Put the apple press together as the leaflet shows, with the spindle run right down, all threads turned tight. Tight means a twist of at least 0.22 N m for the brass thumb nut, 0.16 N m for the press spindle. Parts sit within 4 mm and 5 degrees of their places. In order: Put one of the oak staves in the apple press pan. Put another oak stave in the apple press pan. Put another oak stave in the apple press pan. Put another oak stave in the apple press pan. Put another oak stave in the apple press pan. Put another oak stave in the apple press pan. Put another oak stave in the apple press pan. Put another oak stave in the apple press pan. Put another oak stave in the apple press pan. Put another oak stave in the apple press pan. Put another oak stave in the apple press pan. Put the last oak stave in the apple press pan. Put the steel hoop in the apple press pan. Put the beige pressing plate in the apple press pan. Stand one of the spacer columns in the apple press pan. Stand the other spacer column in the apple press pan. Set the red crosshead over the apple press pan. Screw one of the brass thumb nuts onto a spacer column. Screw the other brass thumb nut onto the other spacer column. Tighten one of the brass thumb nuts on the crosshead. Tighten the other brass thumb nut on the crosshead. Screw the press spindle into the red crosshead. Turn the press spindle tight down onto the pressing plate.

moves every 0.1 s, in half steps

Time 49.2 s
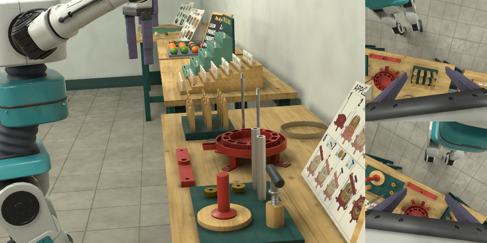C514 R466548618500600500462500592128e474493544 L467532721500600500462500592128e394478736

hold
B504500496
B514500486
B528499473
L507504500 B541499461
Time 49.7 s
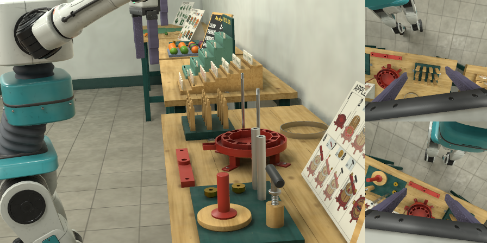C514 R473548616500600500467500594128e477493542 L480531718501600500467500594128e405478737

B551498452
R502502499 B557497446
R501500497 L502500499 B559497444
B557497445
B552497449
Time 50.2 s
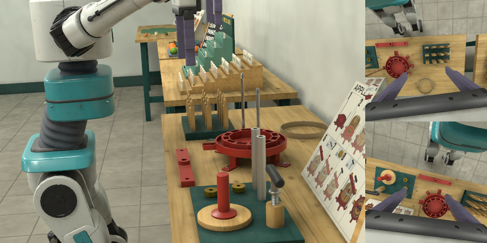C514 R501549604500600500488500599128e488493532 L529532703500600500487500599128e457478737

B544498457
B534499467
B521500480
hold
R497498502 L494498502
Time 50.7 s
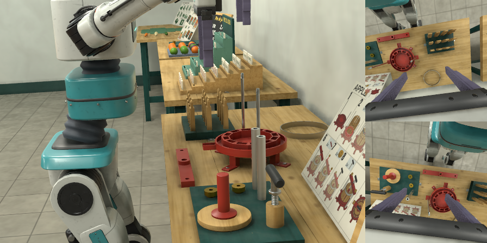C514 R511549597500600500496500600128e493493525 L547532693499600500496500600128e485478733

hold
hold
hold
hold
L498498501
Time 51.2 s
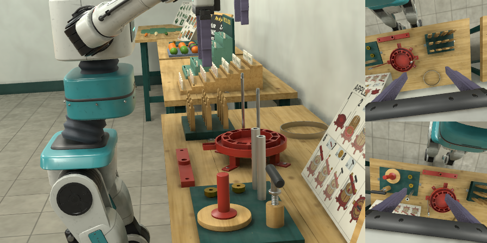C514 R510548598500600500496500600128e493493526 L546532694500600500496500600128e484478733

hold
hold
hold
R505502489 L494510502500494500460
R511504476 L483524504500484500460
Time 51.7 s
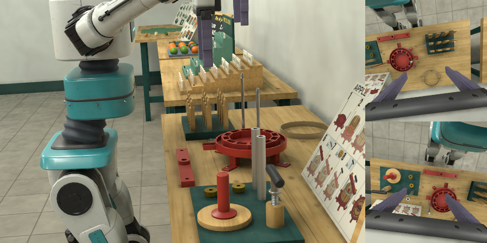C514 R511549596500600500496500600128e492493525 L545533694500600500492500600128e483478734

R522508457 L471542507500472500460
R531512438 L459560510500460500500
R540516423 L451572513500450500460
R545516415 L447580514498444501460
R544516411 L442584514498442501460
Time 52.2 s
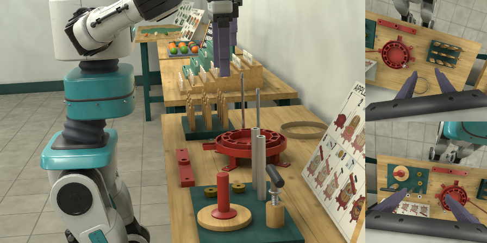C514 R521552576500600501496499600128e485501514 L533552697500600500450500587047e476482745

R544518411e463524467 L442584514500442500478e473536547
R545518412e468518473 L444584513500442500500e479550548
R545516412499498498500 L445584515498442501500e478552543
R545518412 L443584516498444501500e475558543
R545516412 L442584514500444500500e478562539
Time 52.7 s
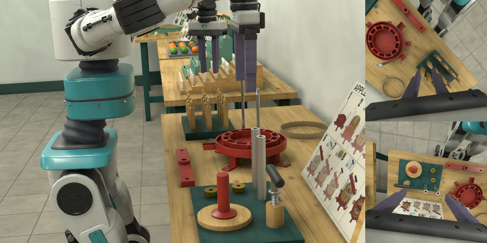C514 R534557552500600501495499600128e477508507 L517576701501600500412501548036e469495757

R541514420 L444584513500442500500e478558532
R536514431 L445584515499442503500e473560532
R527510451 L447586514498444501500e471562529
R517504472 L451586513500450500500e476558521
R507502488 L466580510500468500500e489546509
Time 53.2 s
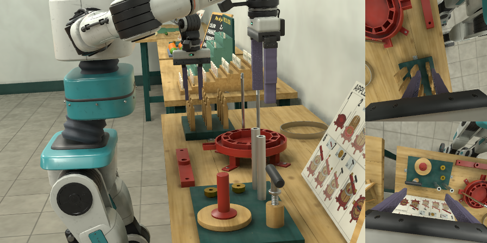C514 R541560538500600501495499600128e475510505 L502600705500600500400500499036e462512765

L484570506500484500500e501534504
L496552501e507528500
L500534500e508522497
L500516500500500500500
hold
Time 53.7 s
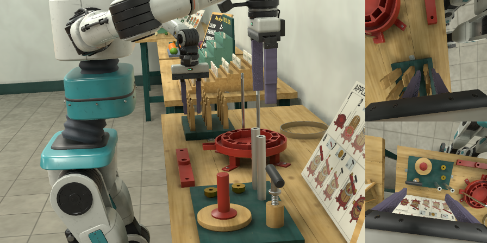C514 R541560537500600500495500600128e475510505 L501610706500600500400500495036e463518766

hold
L500500500500500500464
hold
hold
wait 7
L500498500
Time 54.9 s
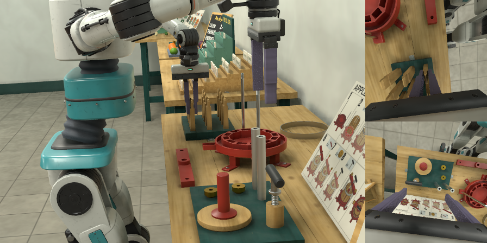C514 R541560538500600500495500600128e475510505 L501610706500600500400500495015e463518766

L500488500
L501474497500498500500
L507458488500492500500
L517446475500486500500
L525450455500476500500
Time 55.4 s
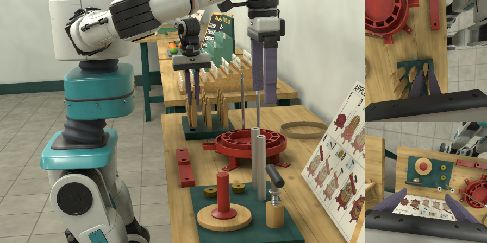C514 R541560538500600500495500600128e475510505 L504600701500600500401500486015e465516765

L533462437500466500500
L540468426500460500500e579468450
L543468421500456500500e580466440
L546466417499454498500e574470434
L545468415499454498500e567474431
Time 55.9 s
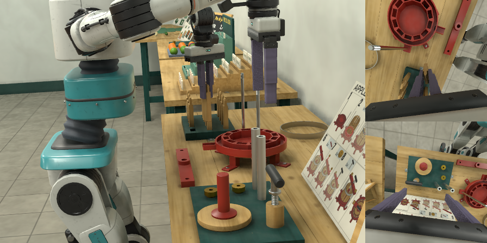C514 R541560538500600500495500600128e475510505 L515591680500600501415500448015e486507749

L546472414497454499500e561478426
L548476413497454499500e556480422
L547480411499452498500
L547486411499452498500
L547492411499454498500
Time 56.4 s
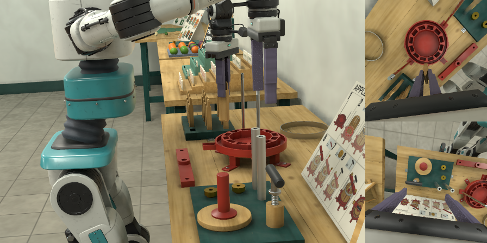C514 R541560537500600500495500600128e475510505 L528585655499600500446500416015e502502727

L548494410499454498500
L550500412499452498500
L548504413499454498500
L546506417499458498500
L541506425499460498500
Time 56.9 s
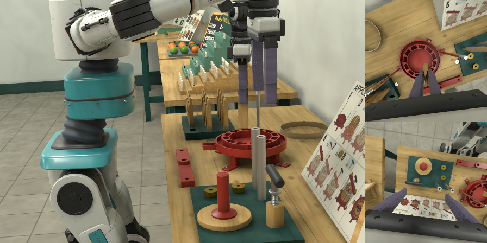C514 R541560537500600500495500600128e475510505 L541586631499600500487500401015e510505700

L538512434501464497500
L533520445501472497500
L521526467499482498500
L509524489
L504514499499498498500
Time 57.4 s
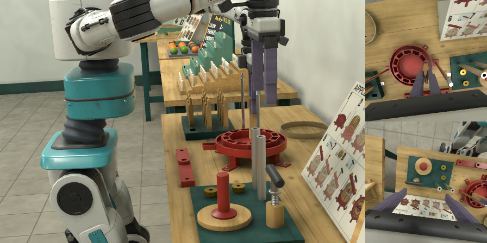C514 R541560538500600500495500600128e475510505 L546591621499600500506500400015e511510685

hold
hold
L501508502
L501514502501502497500
L501516502
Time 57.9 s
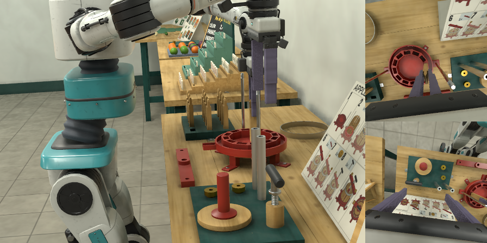C514 R541560538500600500495500600128e475510505 L546593621501600500505500400015e511511685

L498516501
L498522501
L501526502
L502524499
L500518500
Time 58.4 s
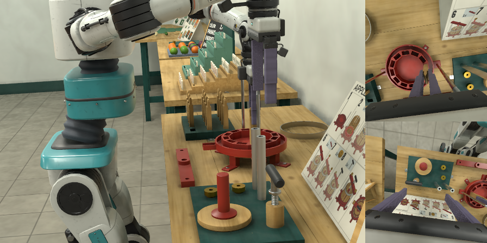C514 R541560538500600500495500600128e475510505 L546599621501600500505500400015e511514685

L500510500
hold
L500502500
hold
L500502500500500500521
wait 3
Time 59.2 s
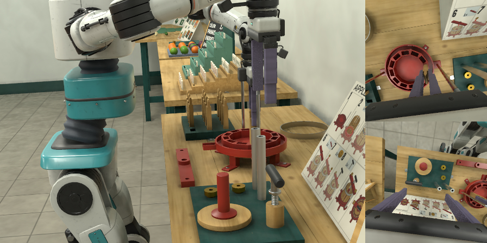C514 R541560538500600500495500600128e475510505 L546600621500600500505500400023e511515685

hold
hold
L500498500
L500488500
L500472500
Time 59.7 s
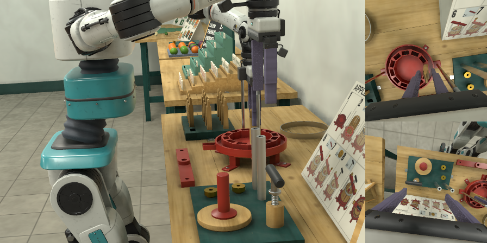C514 R541560538500600500495500600128e475510505 L546599621501600500505500400036e511514685

L500446500
L499422503
L497408509500504500500e491446511
L496402515500508500500
L490404528501514502500
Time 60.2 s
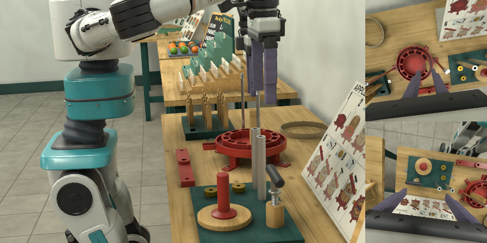C514 R541560537500600500495500600128e475510505 L545575623501600500501500400036e509502688

L484412544501522502500
L475440567501534502500
L469470588501544502500
L468496596499548503500
L466516597499550503500
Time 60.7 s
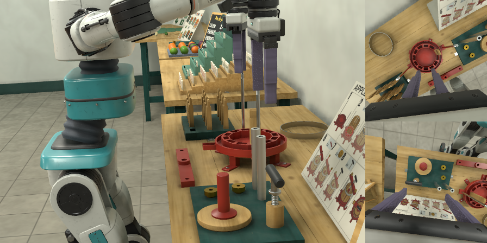C514 R541560538500600500495500600128e475510505 L538565645501600500464500407036e505495710

L465528595501550502500
L467532594501550502500
L467536594501550502500e463522589
L465540593501550502500
L467542591501548502500
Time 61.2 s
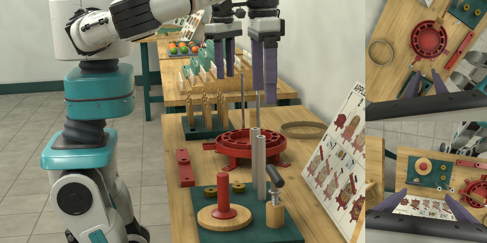C514 R541560538500600500495500600128e475510505 L529574671501600499424500434036e496501736

L469542590501548502500
L469542590501548502500
L468544589501548502500
L469548588501548502500
L469554583503546501500e435526550
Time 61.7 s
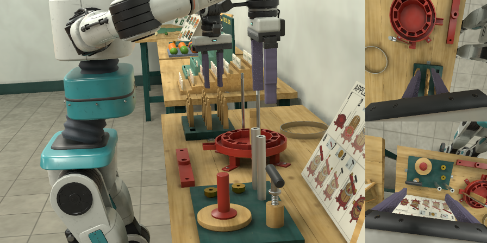C514 R541560538500600500495500600128e475510505 L520587696500600499403500475036e479512756

L473566571502538499500
L480576557500530500500
L489580534501518502500
L497574514500508500500
L499556503
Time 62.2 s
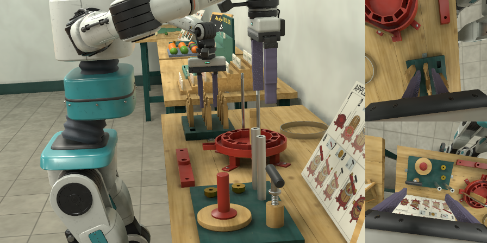C514 R541560537500600500495500600128e475510505 L516607707500600499400500495036e470520763

L500534500
L500516500
hold
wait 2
L500500500500500500464
hold
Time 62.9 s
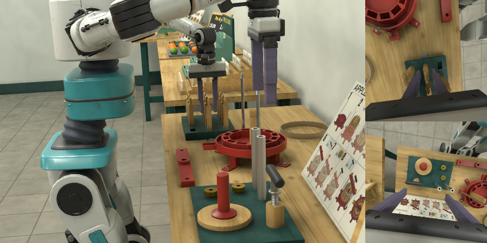C514 R541560538500600500495500600128e475510505 L516610707500600499400500495036e470521763

hold
hold
hold
hold
L500492500
L500480500
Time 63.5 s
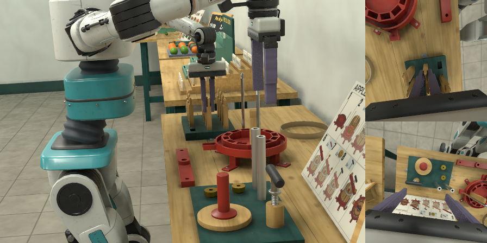C514 R541560538500600500495500600128e475510505 L516609707500600499400500495015e470521763

L501460497
L502436496e496474501
L507416488501504502500
L511408473501510502500
L518410459501516502500
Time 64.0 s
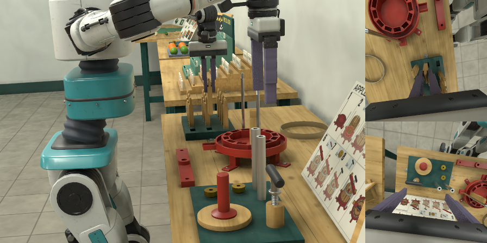C514 R541560538500600500495500600128e475510505 L518589702500600500400500500015e471515762

L527416446500520500500
L532424436500524500500
L535434426500528500500e560458446
L539444421500530500500e562460437
L541452417500530500500e560466431
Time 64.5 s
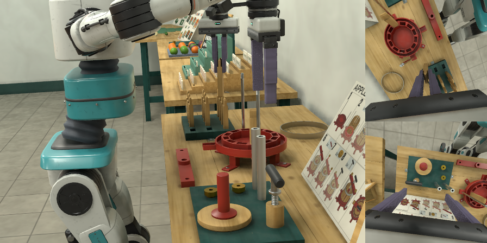C514 R541560537500600500495500600128e475510505 L528570683499600500403499525015e486504748

L541462413499532498500
L543472409499534498500
L545484408499534498500
L546496407499532498500
L546508407499532498500
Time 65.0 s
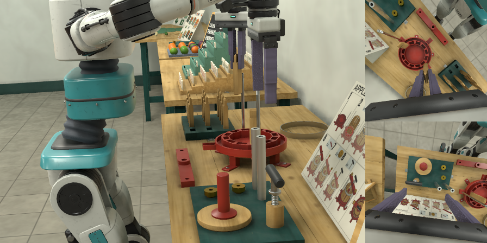C514 R541560538500600500495500600128e475510505 L540564657499600500416499554015e502500725

L546520410499534498500
L545532412499532498500
L543540414499530498500
L541548417501530497500
L540558423499528496500
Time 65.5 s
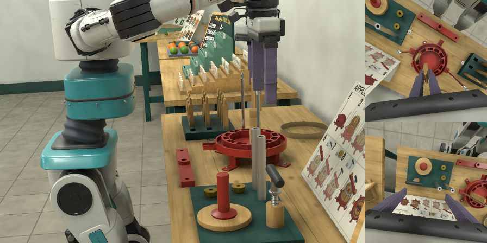C514 R541560537500600500495500600128e475510505 L551575633499600501436499577015e510507698

L535566436499522496500
L525574455499516498500
L517566475499510498500
L509548492
L503528501
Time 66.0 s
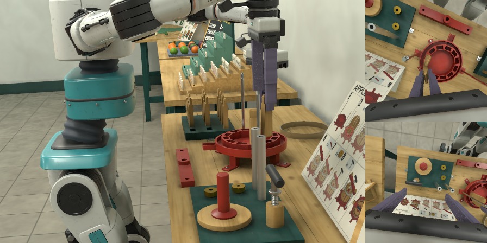C514 R541560538500600500495500600128e475510505 L556591624500600500445499584015e511517684

hold
hold
hold
L501506502
L501514502
L501516502
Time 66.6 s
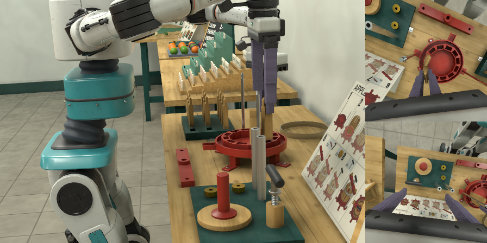C514 R541560538500600500495500600128e475510505 L556593624500600500445500583015e511519684

L500516500
L500520500
L500526500
L500524500
L500518500
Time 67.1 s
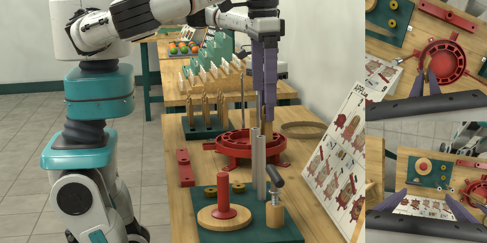C514 R541560538500600500495500600128e475510505 L556599624500600500445500584015e511522684

L500510500
hold
hold
L501500502500500500521
hold
hold
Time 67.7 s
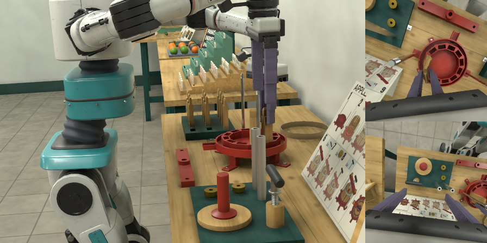C514 R541560537500600500495500600128e475510505 L556600624500600500445500584021e511523684

L500500500
hold
hold
L500494500
L500480500
L500456500
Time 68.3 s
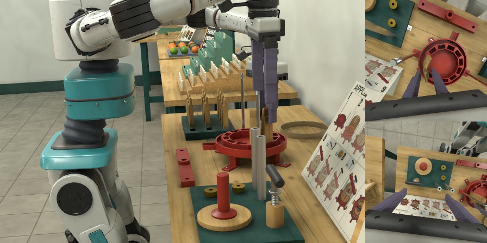C514 R541560538500600500495500600128e475510505 L556599624500600500445500584036e511522684

L498428501
L497410507500498500500e497446509
L496398512500496500500
L494396523500492500500
L489402538500486500500
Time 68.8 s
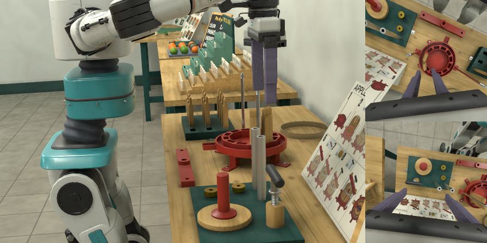C514 R541560537500600500495500600128e475510505 L555573627501600500442500582036e510508688

L481420558501478502500
L475444581501470502500
L472470595499466503500
L470490604499464503500
L469504605501462502500
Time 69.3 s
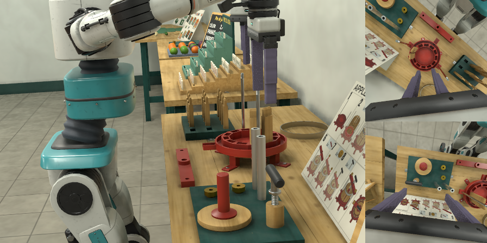C514 R541560538500600500495500600128e475510505 L549560647500600500424501565036e506500712

L469514605501462502500e463498599
L469520605501462502500e458502595
L469524605501462502500e454510590
L469528602501464502500e452516583
L470534599501464502500e447520579
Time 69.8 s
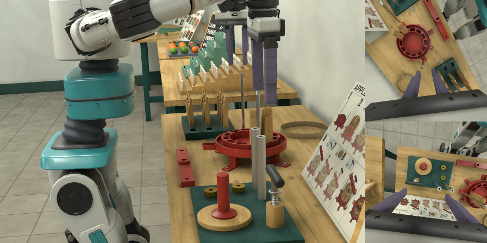C514 R541560538500600500495500600128e475510505 L541564676501600500406501534036e494501738

L472542595501466502500e447526571
L473554590501468502500e447530564
L477568580501470502500e450534555
L480582568501476502500e458536542
L485592550500482500500e469538530
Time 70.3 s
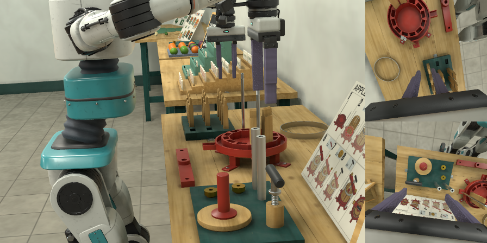C514 R541560538500600500495500600128e475510505 L533582702500600500400500501036e480510755

L490600535500488500500e482540519
L493598522500492500500e494538509
L497590509e504530499
L499572503
L501548502
